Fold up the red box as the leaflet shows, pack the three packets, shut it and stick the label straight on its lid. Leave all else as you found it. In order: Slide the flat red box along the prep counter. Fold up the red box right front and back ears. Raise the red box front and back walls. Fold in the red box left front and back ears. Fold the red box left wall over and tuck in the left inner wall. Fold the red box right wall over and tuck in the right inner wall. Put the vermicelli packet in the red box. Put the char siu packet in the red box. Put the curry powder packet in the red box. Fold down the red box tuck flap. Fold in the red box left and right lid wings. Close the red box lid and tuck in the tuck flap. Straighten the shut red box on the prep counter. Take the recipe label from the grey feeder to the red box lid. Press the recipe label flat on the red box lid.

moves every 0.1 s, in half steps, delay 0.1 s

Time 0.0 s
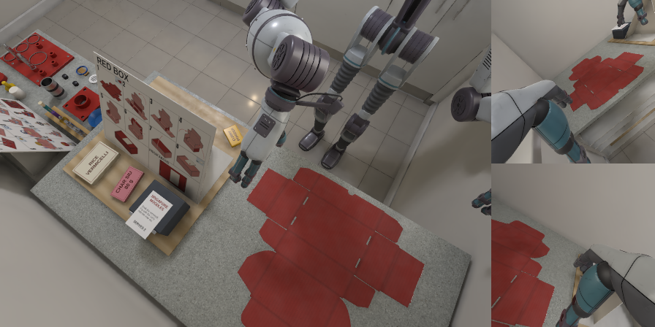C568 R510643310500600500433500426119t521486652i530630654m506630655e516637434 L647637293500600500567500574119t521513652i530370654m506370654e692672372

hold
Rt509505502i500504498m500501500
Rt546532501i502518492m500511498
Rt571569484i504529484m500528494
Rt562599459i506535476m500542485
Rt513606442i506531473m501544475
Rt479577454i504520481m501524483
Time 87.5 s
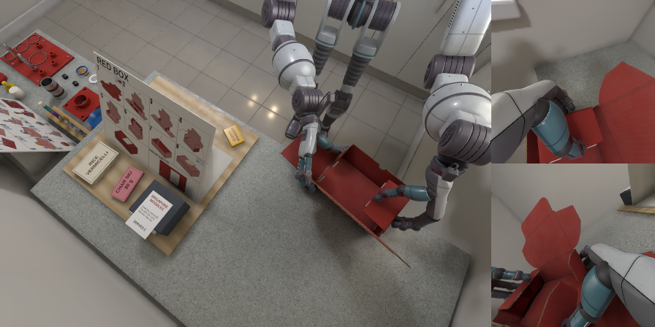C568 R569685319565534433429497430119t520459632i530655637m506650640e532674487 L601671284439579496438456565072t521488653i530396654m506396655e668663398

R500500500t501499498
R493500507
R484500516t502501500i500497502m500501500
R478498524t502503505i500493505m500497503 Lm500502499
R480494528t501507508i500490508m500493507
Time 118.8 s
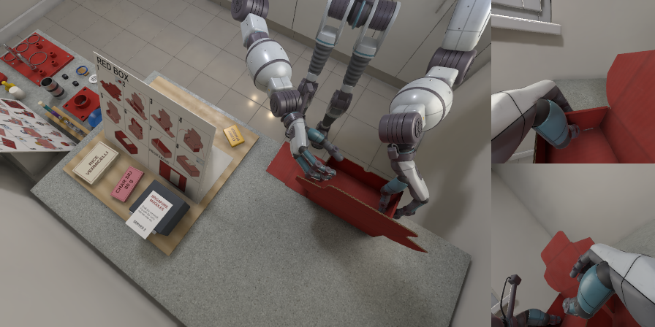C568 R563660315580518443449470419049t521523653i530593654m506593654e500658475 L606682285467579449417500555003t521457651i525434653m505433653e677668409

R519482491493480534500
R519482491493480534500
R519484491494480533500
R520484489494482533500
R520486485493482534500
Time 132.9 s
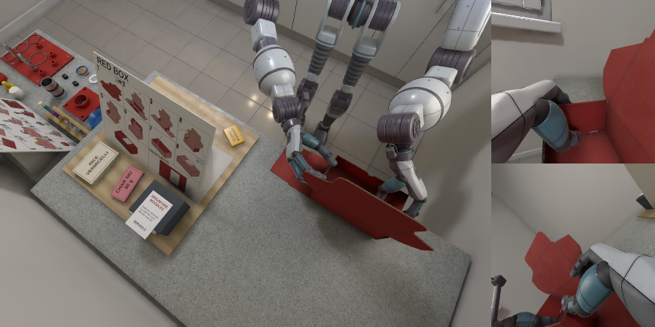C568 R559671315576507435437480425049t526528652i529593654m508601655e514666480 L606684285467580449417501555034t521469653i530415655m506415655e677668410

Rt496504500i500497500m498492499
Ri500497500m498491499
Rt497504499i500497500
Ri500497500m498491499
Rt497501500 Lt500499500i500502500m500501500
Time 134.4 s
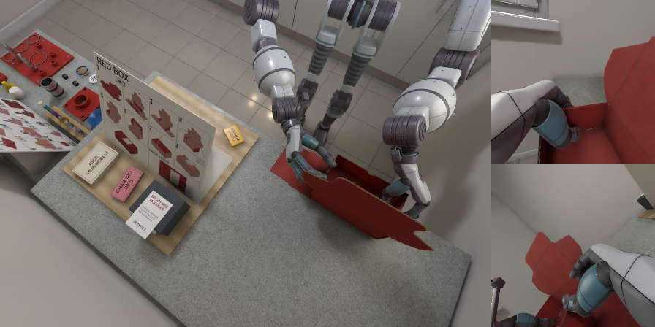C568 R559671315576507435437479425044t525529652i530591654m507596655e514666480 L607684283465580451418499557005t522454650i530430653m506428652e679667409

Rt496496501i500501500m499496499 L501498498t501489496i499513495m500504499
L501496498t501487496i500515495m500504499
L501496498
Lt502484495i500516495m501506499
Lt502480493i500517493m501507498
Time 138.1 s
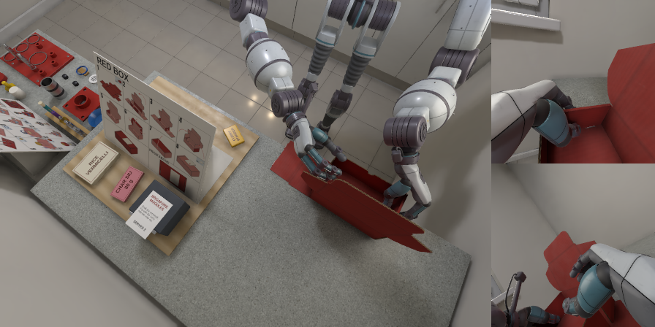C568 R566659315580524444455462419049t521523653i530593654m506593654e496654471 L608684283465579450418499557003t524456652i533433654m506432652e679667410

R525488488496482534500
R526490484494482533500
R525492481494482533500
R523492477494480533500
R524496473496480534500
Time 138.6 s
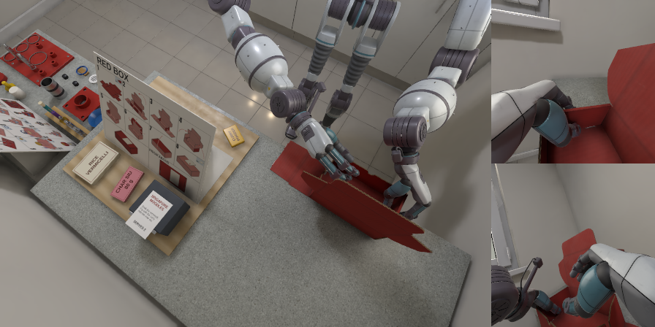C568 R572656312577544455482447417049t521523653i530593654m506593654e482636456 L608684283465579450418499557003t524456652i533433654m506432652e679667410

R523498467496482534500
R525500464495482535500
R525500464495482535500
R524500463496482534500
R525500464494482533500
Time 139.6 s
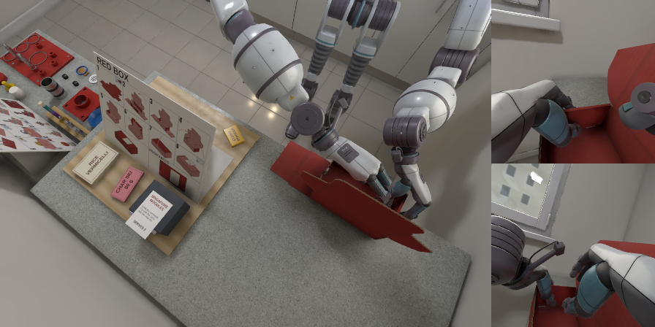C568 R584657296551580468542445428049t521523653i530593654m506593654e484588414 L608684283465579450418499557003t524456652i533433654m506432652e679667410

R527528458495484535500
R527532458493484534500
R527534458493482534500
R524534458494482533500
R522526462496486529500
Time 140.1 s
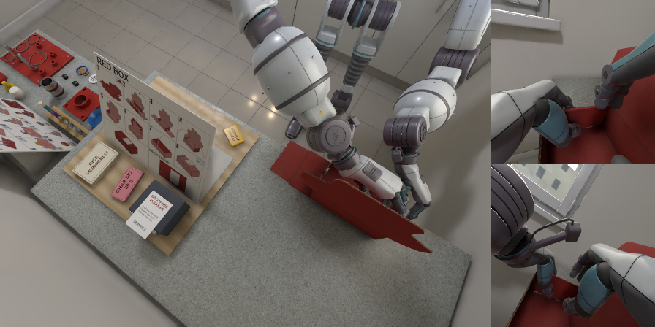C568 R590665286530590469568457440050t521523653i530593654m506593654e502573397 L608684283465579450418500557003t524456652i533433654m506432652e679667410

R518522471497490522500
R510514482498494513500
hold
hold
hold
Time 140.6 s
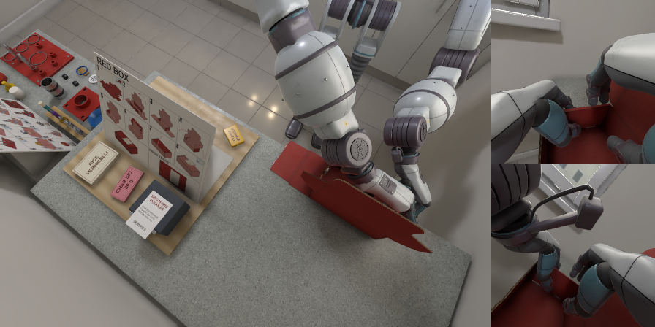C568 R592668282519593469577466446050t521523653i530593654m506593654e510568392 L608684283465579450418499557003t524456652i533433654m506432652e679667410

hold
hold
R499504494
R500502490
hold
hold
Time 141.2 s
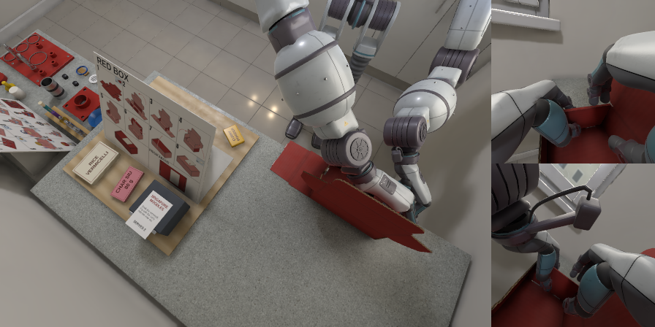C568 R592668281520593469577466446050t521523653i530593654m506593654e511568392 L608684283465579450418499557003t524456652i533433654m506432652e679667410

hold
R496512499
R492518501
R492522501
R497520498
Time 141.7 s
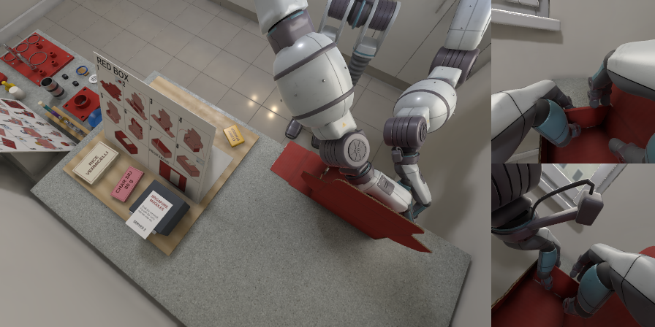C568 R591670282520593469577466446050t521523653i530593654m506593654e510570393 L608684283465579450418499557003t524456652i533433654m506432652e679667410

R497522498
R497526498
R496530499
R496534499
R497534498i500495501
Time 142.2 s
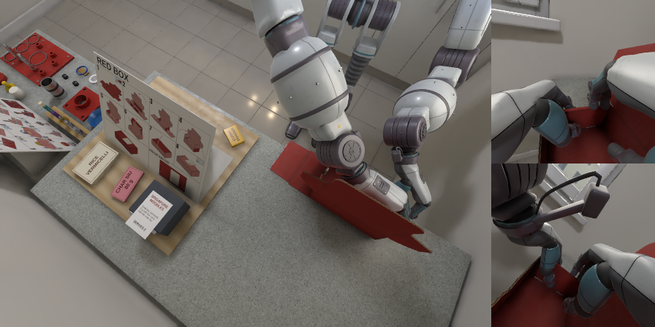C568 R591671282521592468576464446052t521523653i529599654m506593654e508574394 L608684283465579450418500557003t525456652i533433654m506432652e679667410

Ri500492501
Ri501490500
Ri501488500
Ri501487500
Ri501486499
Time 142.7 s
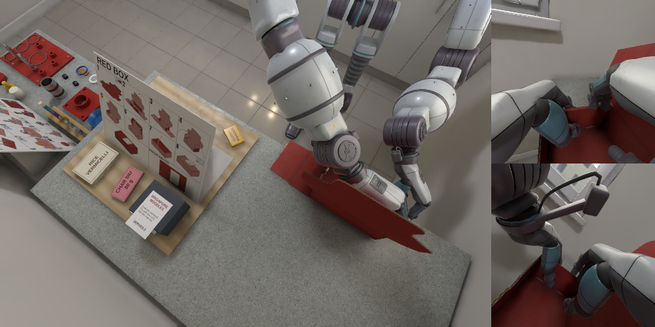C568 R591672283523592467575462447053t521523653i529599655m506593654e507576395 L608685283465579450418500557003t525456652i533433654m506432652e679667410

Ri501485499 Lt501471488i496520491m500508498
R503522492i501485499 L498522496t500476491i496516493m500506499
R503514492i501484499 L498518496t500480493i497514494m500505499
R503512492i501484498 L498518496t500482494i498513495m500504499
Ri501485498 Lt500484494i499512495m500503499
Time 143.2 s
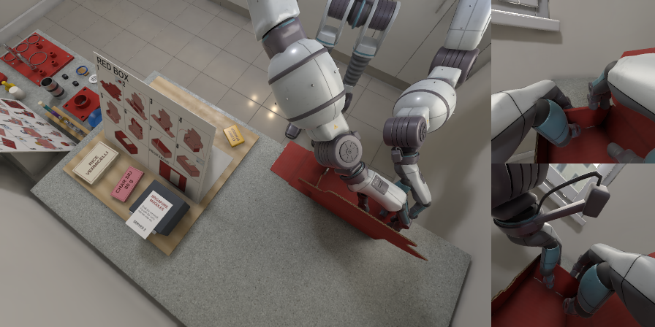C568 R591671282523592468576463446051t521523653i530594655m506593654e508574394 L608684283465580451418500557004t524456652i530432654m506432652e679668409

Ri500486498 Lt500485495i499511496
Lt500486496m500503500
Ri500487498 Li500510496
Lt500487496m500502500
hold
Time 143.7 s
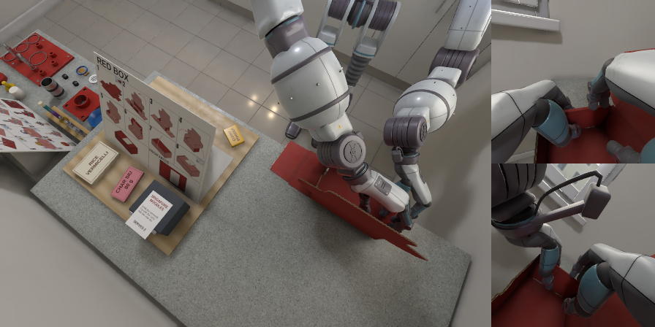C568 R592671282521592468576464446050t521523653i530593655m506593654e509573393 L608684283465580451418499557004t523457652i530433654m506432652e679667409

Li499509497
Lt500487496
hold
Ri500488497 Lt500488496
hold
hold
Ri500489498
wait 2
R496524499
R496532499
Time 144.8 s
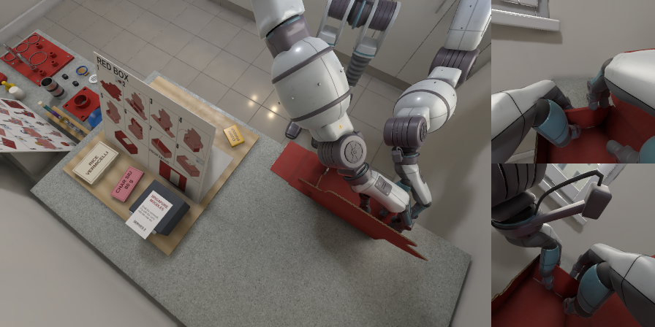C568 R592671281521592468576464446050t521523653i530593654m506593654e509572393 L608684283465580451418499557004t523457652i530433654m506432652e679667409

R496538499
R496544499i500489499e508524499
R497544498
hold
hold
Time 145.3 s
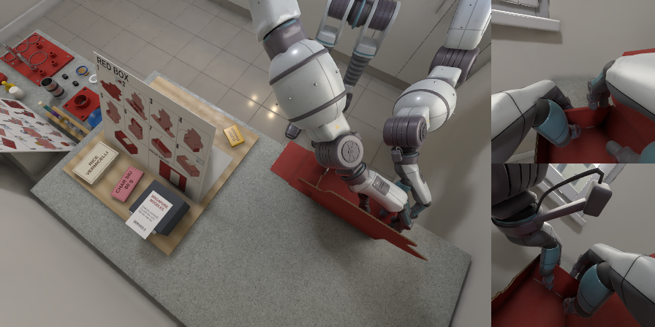C568 R592671282523592467575462447051t521523653i530594654m506595654e508577395 L608684283465579450418500557004t523456652i530432654m506431653e679667409

Rm499498500
hold
R501532496 L497514498e507500497
R502522494i500487499m500497500 L498510496t500490497i500508497
R502520494 Lt500496499i500503499m500501500
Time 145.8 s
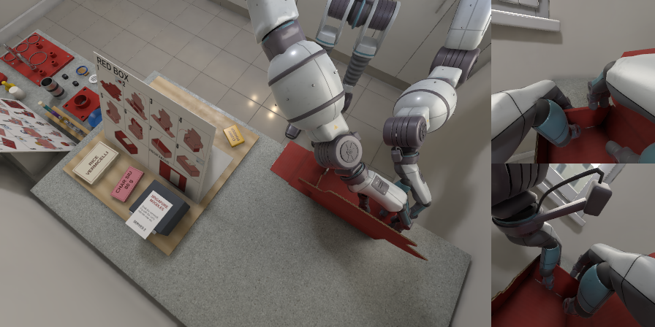C568 R592671282524592467575462447050t521523653i529593654m505594654e507577394 L608684283465580450418500557004t523457652i530432654m506431653e680667409

L498508499t500501500i500499500m500499500
Rm501500500
Ri500490499 Li500499500m500499500
Ri500491500m500501500 Lt500501500m500499500
R497524498 Lt500502500i500498500m500498500
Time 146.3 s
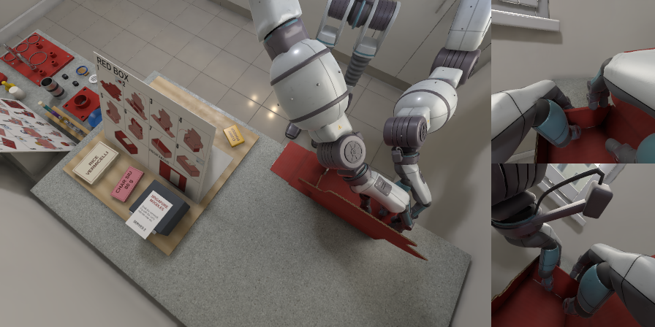C568 R592671281522592468576463446048t521523653i530591655m506593654e508574394 L608684283465580451418499557009t523459652i530430655m506430653e680667409

Ri501492499 L500510497t499507500i500492499m500492500
Lt499508500i499487499m500488501
Ri500493499 Lt499506501i500491500m500487502
Ri500494499 Lt499502501m499489503
Lt499499501m499491503
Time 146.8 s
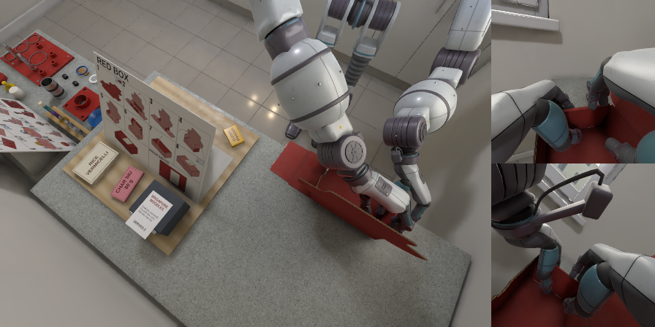C568 R592671281522592468576464446049t521523653i530591655m506593654e509574393 L608684283465580451418499557028t522467653i530418654m506419653e680667409

Ri500494499
R500516497i500494499
R501506496i500494499 Lm499494503
R502492497i500495499 Lm499495503
R500480497
R500482497i499500500 Lm499494504
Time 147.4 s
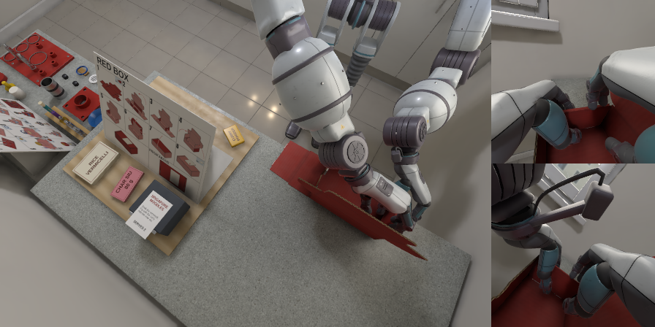C568 R592669281520593469577465446047t521523653i530587654m506593654e509569393 L608684283465580451418499557027t522466654i530419654m506419653e680667409

Ri500505501 Lm500494504
R502508501i500506501
hold
Lt500499499
R494498505503504492500t500496500i500504500m500504500
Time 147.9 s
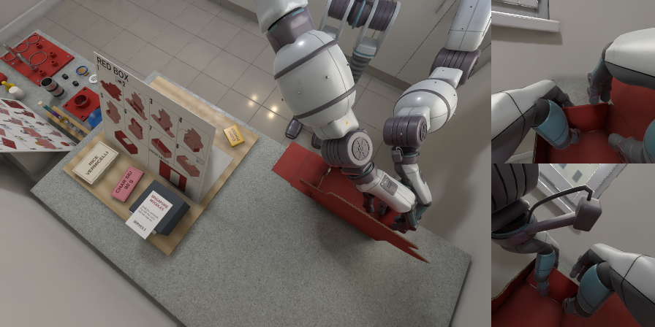C568 R592667281519593469577466446049t521523653i530593655m506593654e510568392 L608684283466580451418500557027t522466654i530419654m506418655e680667409

R490490515504508483500t500493500i500508500m500507500
R480482525507514476500t500490500i500510500m500510500
R477478533509516470500t500489500i500511500m500511500 Lt499500500
R473476535509518467500t500488500i500511500m500511500
R476478534508518464500t500489500i500511500m500511500
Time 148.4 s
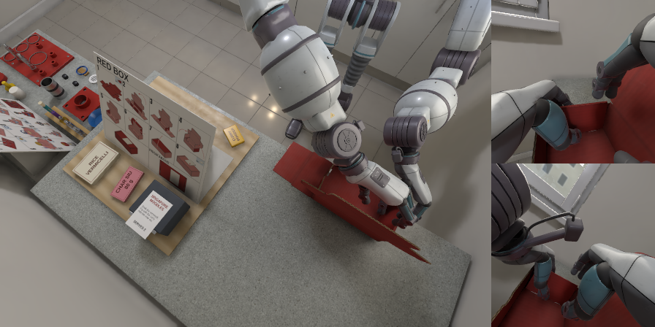C568 R589661287533590471563456436073t521511653i530605655m506605654e495574402 L608684283466580451418500557026t522465653i530419654m506419655e680667409

R476484534508518464500
R474492533508518464500 Lm499494502
R471500534510518465500
R471506534510518465500
R473506532508518464500
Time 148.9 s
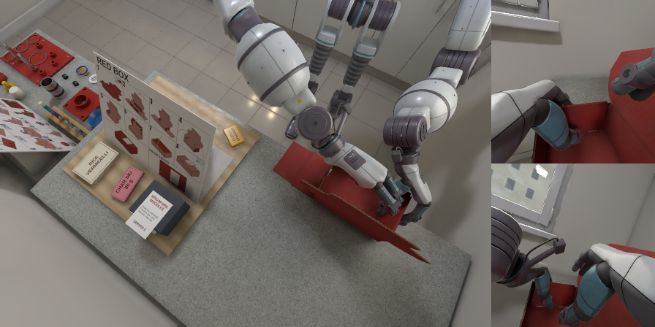C568 R583657296554579470536446424091t521502653i530614655m506614654e480593420 L608684283466580451418500557027t521466653i530419654m506418654e680667409

R473510532508518464500 Lt500499501
R473510532508520464500
R473510532508520464500
R473510535508518464500
R474510533508518464500 Lm499495503
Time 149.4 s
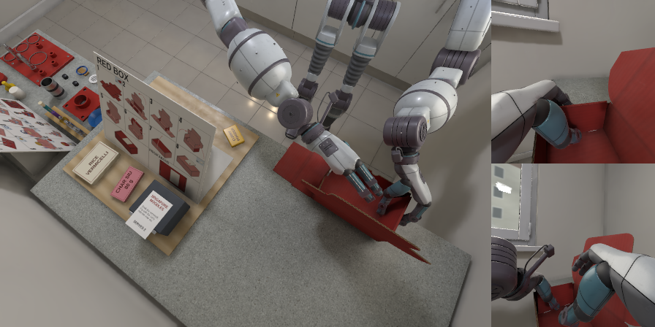C568 R576657305571561465505446416092t521502653i530614655m506614654e477618441 L608684283465580451418500557027t521465654i530419654m506418654e680667409

R475512532508520464500
R476514527508520464500 Lt500499499
R476516520508520464500
R479518512508518464500
R480520508507518466500
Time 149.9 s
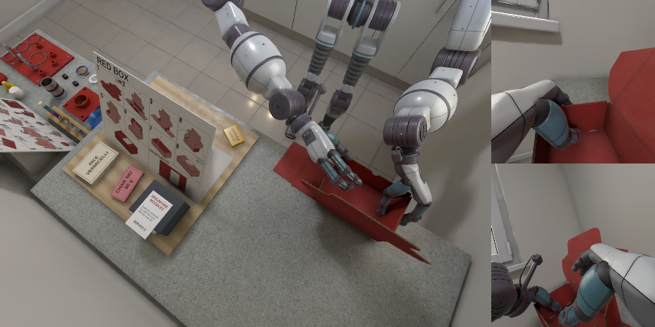C568 R570658312580541456475456414092t521502653i530614655m506614654e484640460 L608684283466580451418500557026t521465653i530419654m506419655e680667409

R478520507507520466500
R480522508510520465500
R481520506510520465500
R481518506508520464500
R481522506507520466500
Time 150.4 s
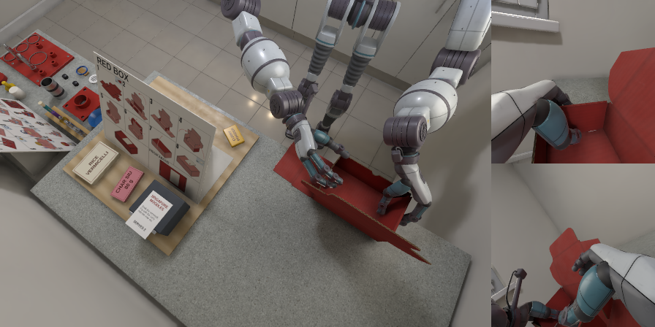C568 R564661314581520445450474417092t521502653i530614655m506614654e501658474 L608684283466580451418500557026t521465653i530419654m506419655e680667409

R485528504507518473500 Lm499494502
R488532499505512479500
R495532497502508487500
R502530494501504496500
R508528496
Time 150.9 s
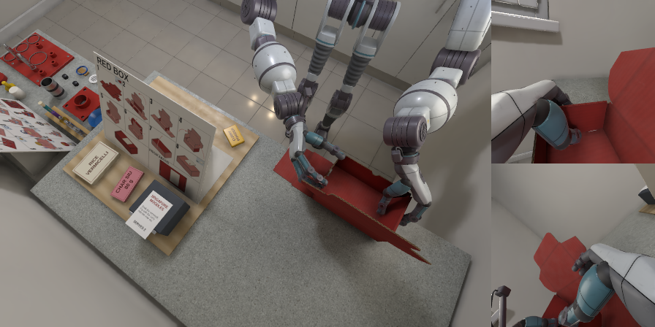C568 R561667314577507436437489423092t521502653i530614655m506614654e514666479 L608684283466580451418500557026t521465653i530419654m506418654e680667409

R503524495t501501500m500499500
R501520498t500503500i500497500m500497500
R501516498502500501500i500499500m499499500
R501514498502500501500t498507500i500497500m498497500
R500514497500502503500t497510500i500495500m498495500 Lm499495503
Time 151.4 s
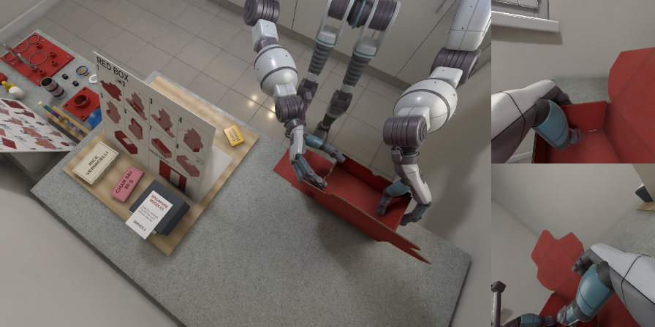C568 R562670314577506436437487423089t524504653i530613655m508614654e515666479 L608684283465580451418500557027t521465653i530418654m506418654e680667409

R500514497t497510500
Rt497508500i500495500m498494500
R500512497502500501500t497507500i500495500m497493500 Lm499495502
R500514497t497506500i500495500m497492500
R502514497500502503500t497506500i500495500m497492500
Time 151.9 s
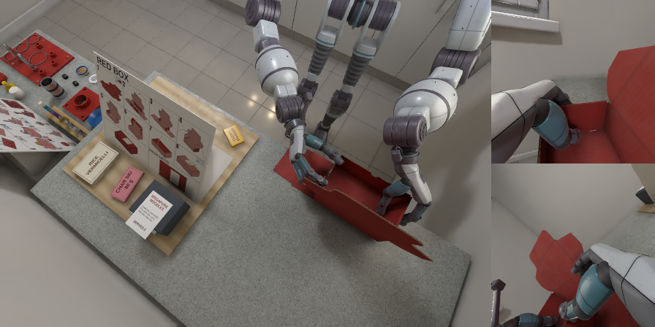C568 R562670314576507435437485424072t525515654i530605655m508610654e516667479 L608684283466580451418500557026t521465653i530418654m506418655e680667409

Rt497506499i500496499m498493499
R502514497499502502500t497506499i500495500m498493500 Li499501501
Rt496506499i500495500m498493500
R500512497500502503500t496506499i500495500m498493500 Li500501500m498496502
R498512499500502503500t496506499i500495499m498492499
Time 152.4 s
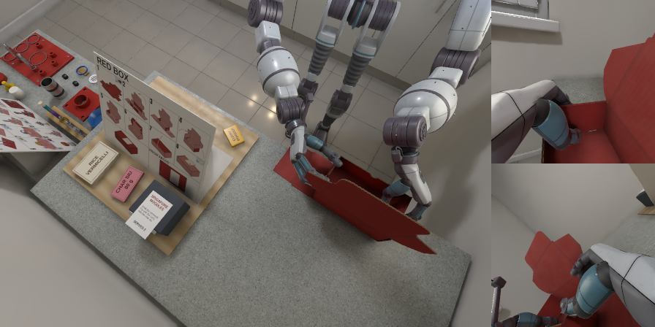C568 R562671314575506434436481425056t526523653i530597655m508602655e518668480 L608684283465580451418500557026t521465653i529419655m506418654e680667409

R500514500t496505499i500496499m498492499
Rt497504500i500496500m498492499
Rt497503500m498492499
Rt497503500i500497500m498491499
Rt497504500i500497500m498491499 Lm499496503
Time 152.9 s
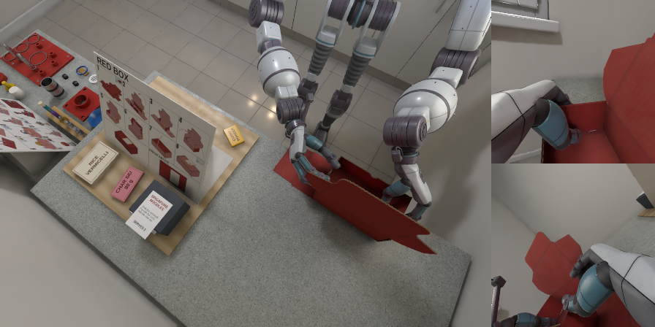C568 R561671314574506433436480426046t525529652i530591654m508600655e519669480 L608684283465580451418500557026t521465653i530419655m505418654e680667409

Rm498490499
Ri500498500
Ri500498500
Rt498499500
Rt498497500i500501500m498494499 L500510497502502501500i500500499
Rt497495500i500502500 L501502496502504501500
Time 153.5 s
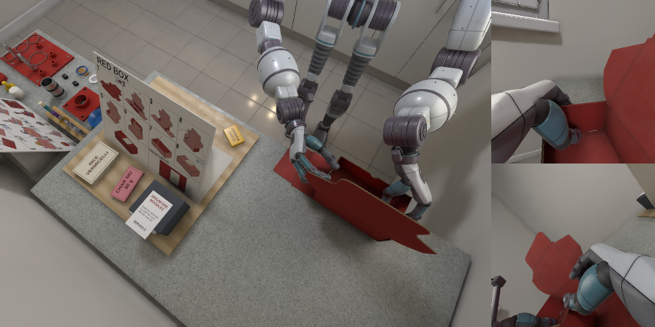C568 R561671314574506433436479426039t524532653i530587654m508596655e519669480 L608684283466580451418500557026t521465653i530419655m506419655e680667409

Ri500503500m498495499 L499498494502504501500t501494499i500505499m500502500
Rt497495500 L502498494t502480495i500514497m501508497
R503514500 L502500494t504467488i499522493m501513494
Rt497495501 L502500497t502476491i499517494m501510495
Ri500501501 L501502498t501487495i500515495m500507497
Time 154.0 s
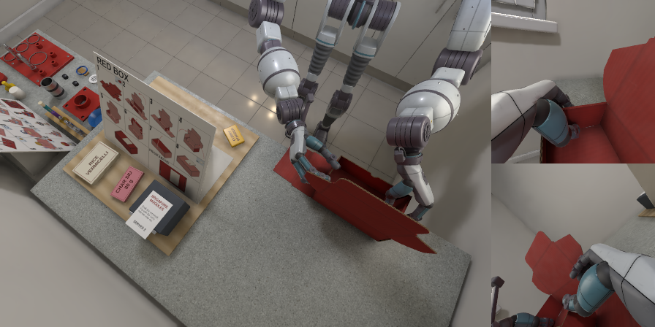C568 R562670314574506433436480426043t525529652i530590654m507596655e519669480 L608683282464580452419500559004t523450649i529426653m506425653e681667408

L502502497t502484494i500517494m500507497
Ri500501500 L505504496t502485493i500516494
L505504496t501484495i499516495m501508498
L505504496t501485495i500514495
Lt502481493i500516494
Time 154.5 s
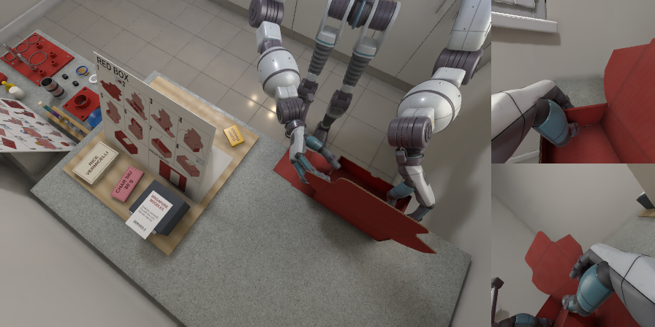C568 R561670314574506433436480426045t525528653i530591654m507595655e519669480 L609683282464580452419499559004t522452651i529428653m506427653e681666408

Lt502477490i500517493m500508497
L502502497t503473488i499519491m500509496
L502506497
L502514497t503472488i499521491m501510496
L504520498
L504524498
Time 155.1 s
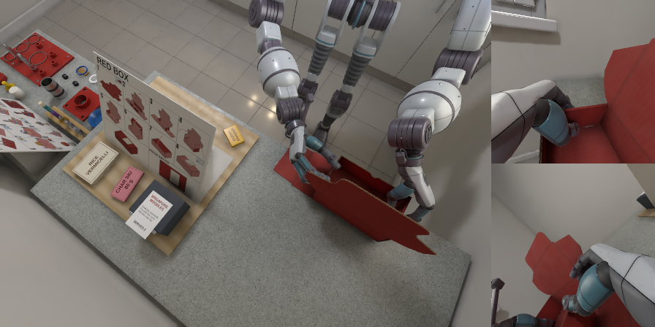C568 R561670314574506433436480426045t524528653i530592654m507595655e519668480 L609684282464580451419499559003t523452651i531429653m507428653e681667408

L502528497
L502532497
L502532497t503470487
hold
L501532496
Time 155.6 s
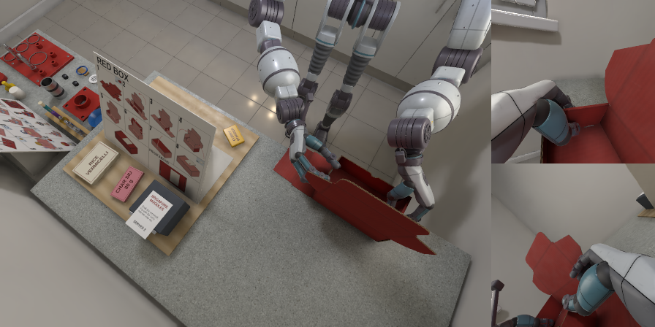C568 R561671314574506433436480426044t525529653i530592654m507597655e519668480 L609684282464579451419500559003t524452651i531429653m507429653e681667409

hold
hold
R503498495
R504482498t496495500
R506466499m499496499
R506454499500500503500t499497500i500501500
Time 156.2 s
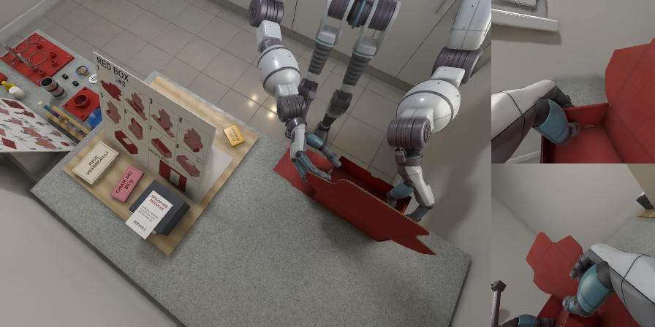C568 R562667315574507434436481426046t522525653i530592654m506592654e519669481 L609684282464579451419500559003t524452651i532429653m507429653e682667409

R509464494499496509500t500498500m500501500
R511482491498490516500i500501500
R516488487496486524500i500501500
R520486485494484530500t500499500
R525486486494482533500
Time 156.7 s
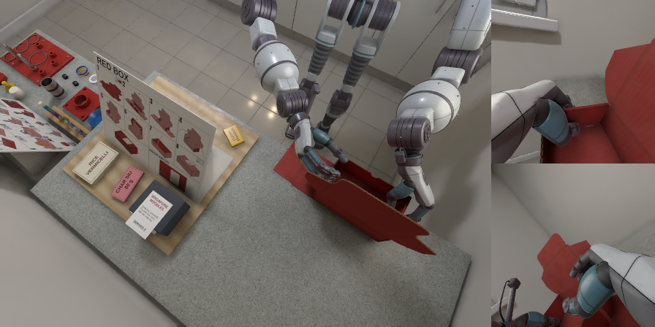C568 R566661314578518439446468422049t521523653i530593654m506593654e508663476 L609684282464579451419500559003t524452651i531429653m507429653e682667409

R525486486496480534500
R524486487496480534500
R522486486496482534500
R523488484496482534500
R525490481496482534500
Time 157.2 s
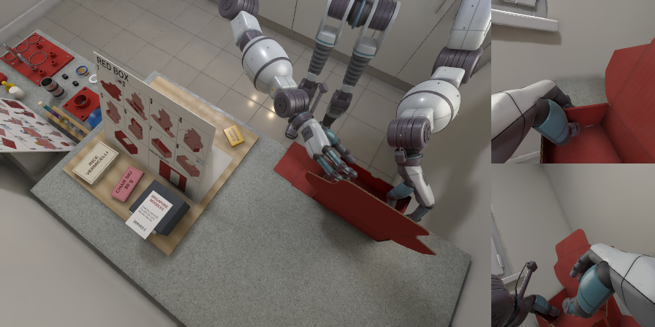C568 R572657312578539450471451417050t521523653i530593654m506593654e490647462 L609684282464579451419500559003t524452651i531429653m507429653e681667409

R524492476494480533500
R524496470496480534500
R523498464496482534500
R525500461496482534500
R526500462496482534500
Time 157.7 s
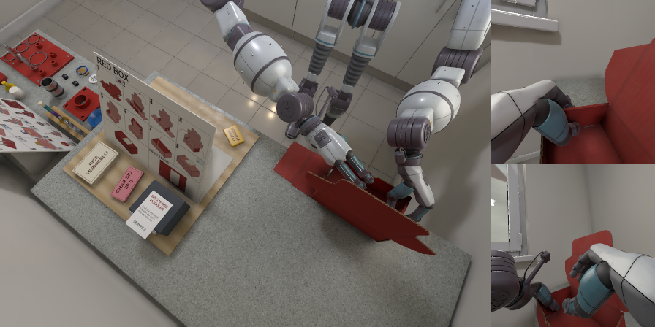C568 R578656306571558460501442418050t521523653i530593654m506593654e480624443 L609684282464579451419500559003t524452651i531429653m507429653e681667409

R525498461496482534500
R525500461496482534500
R525500461496482534500
R526504462496482534500
R528510461496482534500
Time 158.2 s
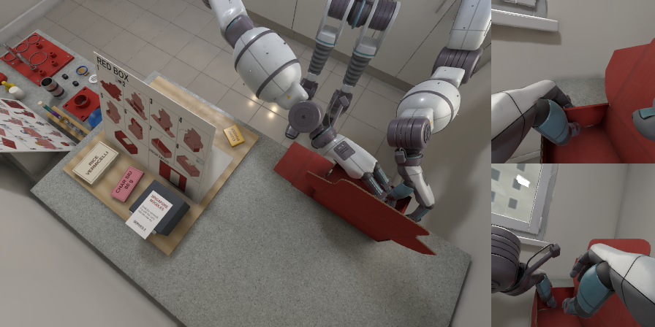C568 R584656297556575466531443424050t521523653i530593654m506593654e481598421 L609684282464579451419500559003t524452651i531429653m507429653e681667409

R527518458495482535500
R525524457495482535500
R525530457496482534500
R527532455496482534500
R528534456496484534500
